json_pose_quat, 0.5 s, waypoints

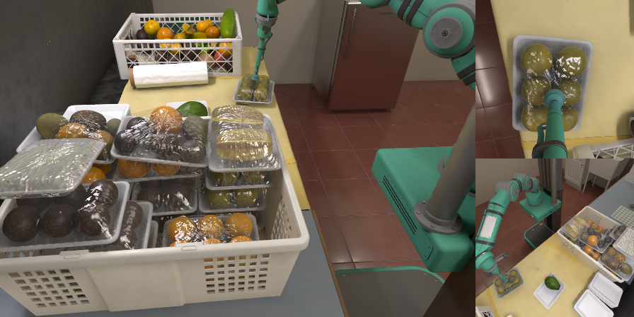R 686 456 72, 8 13 -99, -6 99 12, 0. Camera -516 597 623, 79 -5 -61, -6 -100 0
{"arm": {"position": [0.686, 0.456, 0.072], "rotation": [0.043, -0.026, 0.997, 0.063], "gripper": 0.000}}

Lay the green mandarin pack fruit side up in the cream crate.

{"arm": {"position": [0.688, 0.455, 0.055], "rotation": [0.046, -0.026, 0.997, 0.064]}}
